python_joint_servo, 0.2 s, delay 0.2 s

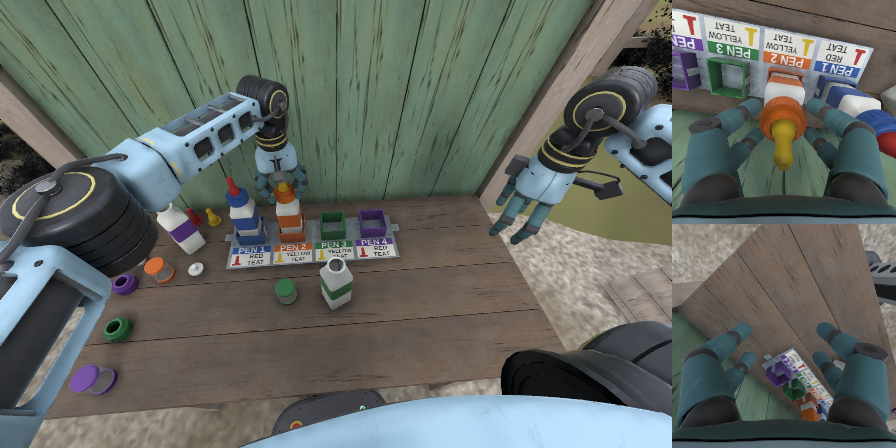R joints -33 78 48 123 -90 107 69, 345 -411 240, 0 1 -100, -73 68 0, 67, tips 19 -42 131, 19 42 131, -19 42 131, -19 -42 131. L joints 89 -3 -91 41 -90 89 134, 581 -1 179, 0 0 -100, 1 100 0, 47, tips 19 31 131, 19 -32 131, -19 -31 131, -19 32 131. Torso joints 701. Base. Camera 127 -20 614, 60 -14 -79, -24 -97 0
right.servo_j([-0.569, 1.366, 0.838, 2.149, -1.575, 1.874, 1.199])
right.gripper.move(0.067)
right.move_thumb(0.019, -0.042, 0.131)
right.move_index(0.019, 0.042, 0.131)
right.move_middle(-0.019, 0.042, 0.131)
right.move_ring(-0.019, -0.042, 0.131)
left.servo_j([1.559, -0.059, -1.580, 0.712, -1.573, 1.556, 2.332])
left.gripper.move(0.047)
left.move_thumb(0.019, 0.031, 0.131)
left.move_index(0.019, -0.032, 0.131)
left.move_middle(-0.019, -0.031, 0.131)
left.move_ring(-0.019, 0.032, 0.131)
torso.move(0.701)
base.move(0.000, 0.000, 0.000)

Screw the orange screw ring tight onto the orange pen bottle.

right.gripper.move(0.068)
left.servo_j([1.558, -0.060, -1.580, 0.710, -1.573, 1.555, 2.356])
left.gripper.move(0.041)
left.move_thumb(0.019, 0.026, 0.131)
left.move_index(0.019, -0.026, 0.131)
left.move_middle(-0.019, -0.026, 0.131)
left.move_ring(-0.019, 0.026, 0.131)
